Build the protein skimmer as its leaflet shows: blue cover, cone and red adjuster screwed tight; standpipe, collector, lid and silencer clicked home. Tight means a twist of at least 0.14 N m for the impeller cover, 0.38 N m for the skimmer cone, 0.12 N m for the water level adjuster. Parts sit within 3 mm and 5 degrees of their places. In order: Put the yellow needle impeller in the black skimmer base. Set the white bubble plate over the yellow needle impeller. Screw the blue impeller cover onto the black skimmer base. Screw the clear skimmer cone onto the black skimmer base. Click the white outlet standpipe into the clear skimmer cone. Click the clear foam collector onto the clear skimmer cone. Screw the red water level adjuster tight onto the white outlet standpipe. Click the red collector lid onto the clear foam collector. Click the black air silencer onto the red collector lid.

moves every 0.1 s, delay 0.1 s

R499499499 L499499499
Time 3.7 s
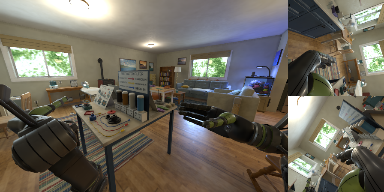C513 R533526314402485490490498599096t515488623i521606624m504606625r487607622l472604602e596606274 L418525323470483594591466523096t515512623i521394624m504394625r487393622l472396602e453595310 E508514

R499497499 L499498499
R500494499e500495500 L499494499e500495500
R500489499e500490499 L500489499e500490500
R499484498e500484499 L500484498e500485499
R499479498e500480500 L499480498e500481500
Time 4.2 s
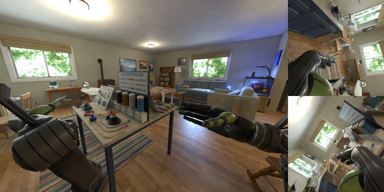C513 R533526314402485490490498599096t515488623i521606624m504606625r487607622l472604602e596607274 L418525323470483594591466523096t515512623i521394624m504394625r487393622l472396602e453596310 E508514

R499475499e501476502 L499475499e501476501
R500473499e501475503 L499473499e501473503
R500475499e501477502 L500475499e500476502
R499478499e500479500 L500479498e500480500
R499479499e500480499 L499480499e500481499
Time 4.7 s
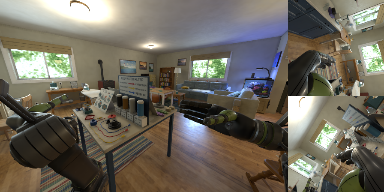C513 R533524314402485490490498599096t515488623i521606624m504606625r487607622l472604602e597606275 L418523323470483594591466523096t515512623i521394624m504394625r487393622l472396602e454594311 E508514

R499479498e500480500 L499479499e500480500
R499480498e500481500 L499480499e500481500
R499481499e499482500 L499480498e500482500
R499479499e500480500 L499479499e500480500
R500479499e500480500 L500480499e500481499
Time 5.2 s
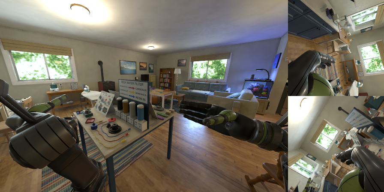C513 R533524313402485490490498599096t515488623i521606624m504606625r487607622l472604602e597606275 L418523323470483594591466523096t515512623i521394624m504394625r487393622l472396602e454594310 E508514

R500479499e500480500 L500479499e500481500
R499480499e499481499 L499480498e500482499
R499478498e500479500 L499478498e500479500
R499478498e500479500 L499479499e500480500
R499479499e500480500 L499479499e500481500
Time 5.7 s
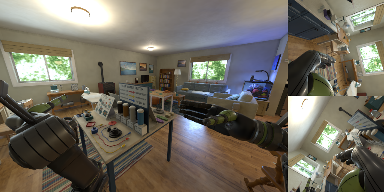C513 R533524313402485490490498599096t515488623i521606624m504606625r487607622l472604602e597606275 L418523323470483594591466523096t515512623i521394624m504394625r487393622l472396602e454594310 E508514

R499480499e499481500 L499480499e500481499
R500480499e499481499 L499480499e500481499
R500479499e500480499 L500479498e500481499
R499479499e500480499 L500479498e499481499
R499482498e499483498 L499482499e499485498
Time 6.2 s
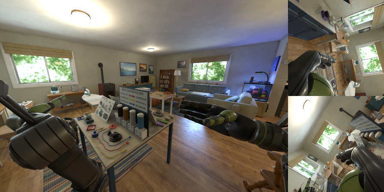C513 R533524313402485490490498599096t515488623i521606624m504606625r487607622l472604602e597606275 L418523323470483594591466523096t515512623i521394624m504394625r487393622l472396602e454595310 E508514

R499486498e498487497 L499487499e499489497
R499492499e499493498 L499492498e499494498
hold
hold
E500501
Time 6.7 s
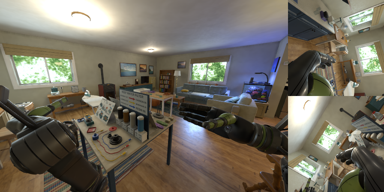C513 R533526313402485490490498599096t515488623i521606624m504606625r487607622l472604602e596607274 L418525323470483594591466523096t515512623i521394624m504394625r487393622l472396602e453595309 E508514

E496514
E488541
E479572
E474592
E474592
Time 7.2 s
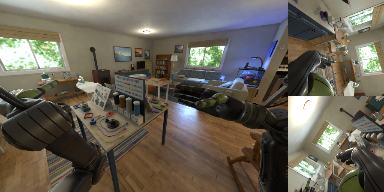C524 R528521316402485484484498599096t515488623i521606624m504606625r487607622l472604602e593602280 L413520319464483592589466529096t515512623i521394624m504394625r487393622l472396602e449591308 E505525

E480570
hold
hold
hold
hold
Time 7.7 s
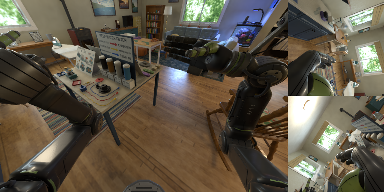C541 R521515321404485476476498597096t515488623i521606624m504606625r487607622l472604602e589595291 L405514315457483589587466536096t515512623i521394624m504394625r487393622l472396602e442584306 E500542

hold
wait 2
R498494494497496503500
R495488489492491506500
R491480482484483511500
R488474476478476516500
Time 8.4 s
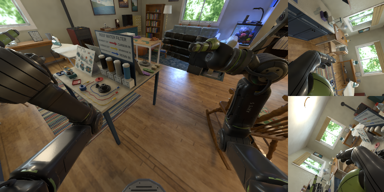C541 R519511318408477469467505594096t515488623i521606624m504606625r487607622l472604602e587595292 L405514315457483589587466536096t515512623i521394624m504394625r487393622l472396602e442584306 E500542

R489472476473473517500
R492472478470472516500
R496473484468473514500
R498474489467474513500e480498508
R499477494465474511500
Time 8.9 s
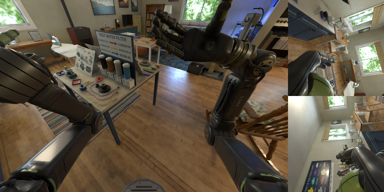C541 R517495307442431457422532554096t515488623i521606624m504606625r487607622l472604602e577593298 L405514315457483589587466536096t515512623i521394624m504394625r487393622l472396602e442584306 E500542

R499480499464474510500
R500482505464474509500
R500484509463475508500
R499487513463476507500
R498491516462477506500
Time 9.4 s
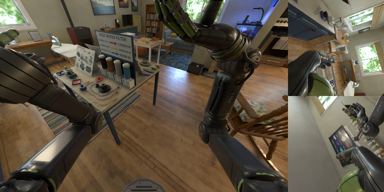C541 R518484311469405494406532487096t515488623i521606624m504606625r487607622l472604602e571593301 L405514315457483589587466536096t515512623i521394624m504394625r487393622l472396602e442584306 E500542

R497495520462477506500e506498500
R496497522461478506500e511496499
R495501524461479506500e520492498 L500499499
R494504525461479506500
R493509525461480506500
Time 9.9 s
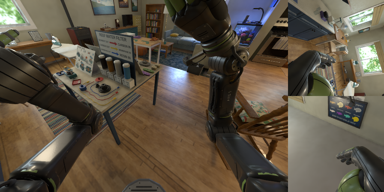C541 R515483326469419550421493439096t515488623i521606624m504606625r487607622l472604602e577590300 L405514315457483589587466536096t515512623i521394624m504394625r487393622l472396602e442584306 E500542

R493510524462482506500 L501499499
R493511520467485505500 L504499501499502500500
R496512516471488505500e554441481 L508500503498503500500
R497513516473490505500e533456485 L510500504497504501500
R494517519469489506500e518462490 L519501511494509501500
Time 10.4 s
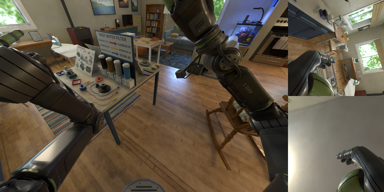C541 R511492339456458579442446439096t515488623i521606624m504606625r487607622l472604602e605567294 L407514316459485590588466534096t515512623i521394624m504394625r487393622l472396602e443584306 E500542

R492523523462488507500 L532503521490515501500
R493528523458488508500 L542504526488518502500
R494532521458489509500 L546504528487519504500e534497498
R494535518457491509500 L547504529487520505500e537499495
R494537515456493509500 L547504529487521506500e533499494
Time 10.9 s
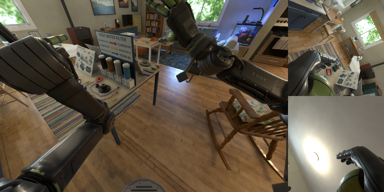C541 R507509352441511580462409485096t515488623i521606624m504606625r487607622l472604602e612550290 L429517330488504599596475513096t515512623i521394624m504394625r487393622l472396602e455582306 E500542

R495538512457495510500 L546504529488521507500e528498493
R496541509457497510500 L546505530488520507500
R498542506456499509500 L546505530488520508500
R500542504456501509500e498470493 L546504530488520508500e512494498
R502542500457504509500 L545504530489520508500e505492501
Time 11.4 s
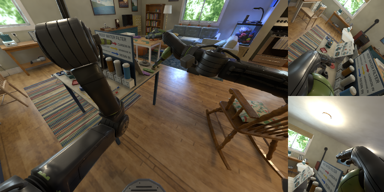C541 R506533357430555546477422558096t515488623i521606624m504606625r487607622l472604602e613537287 L456521347523528593597488479096t515512623i521394624m504394625r487393622l472396602e470580303 E500542

R504542496456506508500 L545504531489520508500e500491504
R505541493457507507500 L546504531490520509500e493488507
R506538491460508506500 L546504532490520510500e483486511
R505530491468507505500 L544504531491520510500e480483512
R503519493479505503500 L541504530493519510500e496484506
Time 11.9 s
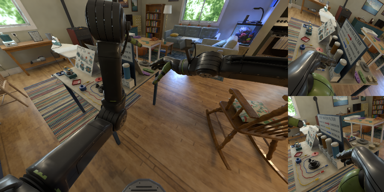C541 R509557353425566506495485599096t515488623i521606624m504606625r487607622l472604602e610523283 L483525364548551571584496446096t515512623i521394624m504394625r487393622l472396602e469574306 E500542

R501510495489503501500 L534503523495515508500e513488499
L524501514497510505500e517492496
R499499497 L511499506499506503500
L501498502
hold
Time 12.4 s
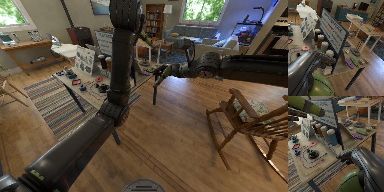C541 R510561351424565500499499600096t515488623i521606624m504606625r487607622l472604602e609522283 L498527373555562556571500430096t515512623i521394624m504394625r487393622l472396602e471568306 E500542

hold
hold
hold
hold
R498498497 L498497497
